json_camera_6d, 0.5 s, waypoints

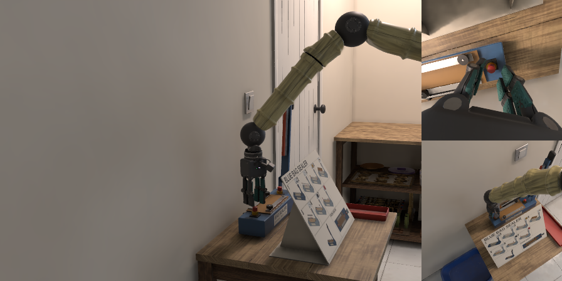R 154 206 1826, 4 98 20, -84 14 -53, 35. Base. Camera 691, -3 -98 -19
{"arm": {"position": [0.154, 0.206, 1.826], "rotation": [0.545, 0.144, -0.826, -0.838, 0.139, -0.528], "gripper": 0.035}, "base": [0.000, 0.000, 0.000]}

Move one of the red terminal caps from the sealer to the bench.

{"arm": {"position": [0.154, 0.205, 1.825], "rotation": [0.545, 0.143, -0.826, -0.838, 0.139, -0.528], "gripper": 0.035}, "base": [0.000, 0.000, 0.001]}
